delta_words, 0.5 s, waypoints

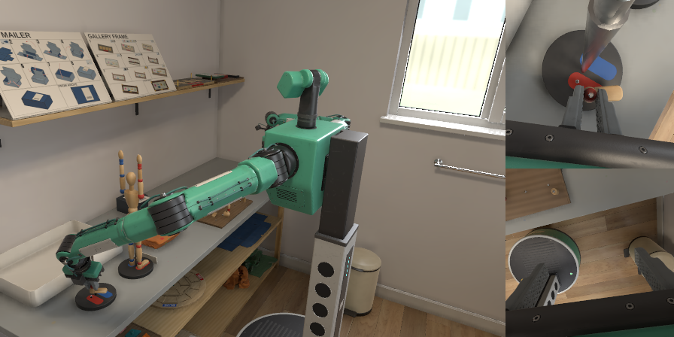R 128 647 1993, 0 100 0, 49 0 87, 110. L -497 846 1080, 6 92 39, 99 0 -14, 16. Base. Camera 927, 2 34 94, 100 -6 0

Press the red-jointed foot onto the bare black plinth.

R right 0 tipaway 0 L left 16 up 3 away 8 tipaway 4 cw 21 tipright 1 close 16
